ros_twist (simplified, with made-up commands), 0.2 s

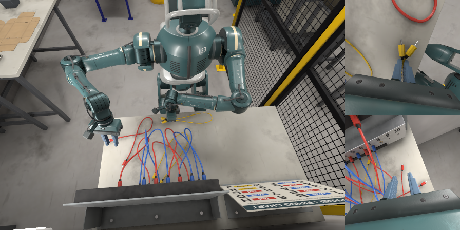R 477 -362 210, 34 -6 -94, -17 -99 0, 28. L 288 -109 27, 0 -8 -100, -100 -2 1, 6. Base. Camera 750 -108 887, -49 1 -87, 7 100 -2

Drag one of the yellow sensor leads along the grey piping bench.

right_twist: {linear: {x: 0.000, y: 0.000, z: 0.000}, angular: {x: 0.00, y: 0.00, z: 0.00}}
right_gripper: {position: 0.028}
left_twist: {linear: {x: 0.000, y: -0.073, z: -0.030}, angular: {x: 0.03, y: 0.03, z: -0.01}}
left_gripper: {position: 0.035}
cmd_vel: {linear: {x: 0.000, y: 0.000}, angular: {z: 0.00}}
